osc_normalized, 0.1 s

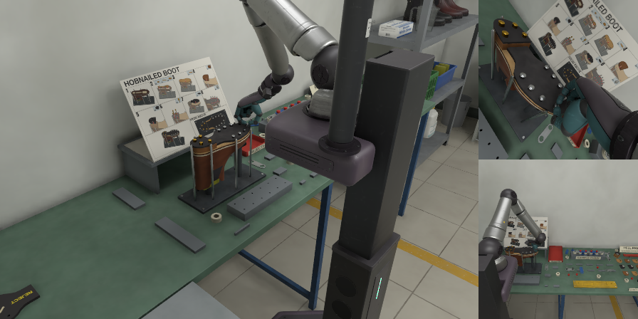R 487 -152 225, 4 2 -100, 90 44 4, 1, tips 18 34 107, 19 55 109, 6 44 65, -10 42 58, -22 41 53. Base. Camera -424 847 846, 60 -63 -49, -73 -69 0

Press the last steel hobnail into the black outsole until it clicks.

[-0.002, 0.002, -0.020, 0.000, 0.000, 0.000, 1.00, 0.000, 0.003, -0.008, 0.000, 0.000, 0.000, 0.000, 0.000, 0.000, 0.000, 0.000, 0.000, -0.001, 0.000, -0.007, 0.000, 0.000, 0.000]
